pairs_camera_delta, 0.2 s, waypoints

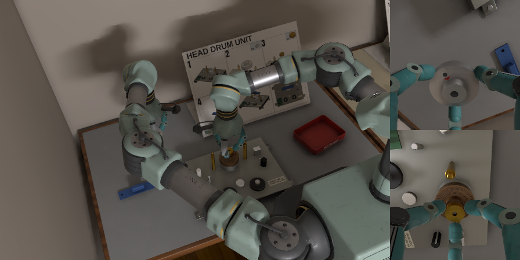R 102 57 1271, 8 69 72, 27 -71 65, 28, tips 0 -22 147, 19 12 146, -19 11 147. L -132 13 1318, 9 69 72, 33 66 -68, 56, tips 0 35 146, 31 -18 146, -33 -19 146. Base. Camera 1066, -9 -69 -72

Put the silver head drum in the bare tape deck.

R: position x=+0 y=+0 z=+0 rotation rx=+3.6 ry=+29.1 rz=+30.1 grip=+2 thumb thumb_x=+0 thumb_y=+0 thumb_z=+0 index index_x=+0 index_y=+0 index_z=+0 middle middle_x=-1 middle_y=+1 middle_z=+0 | L: position x=+0 y=+0 z=+0 grip=-15 thumb thumb_x=+0 thumb_y=-12 thumb_z=-3 index index_x=-18 index_y=+8 index_z=-6 middle middle_x=+18 middle_y=+8 middle_z=-6 | base forward=+0 left=+0 turn_left=+0.0
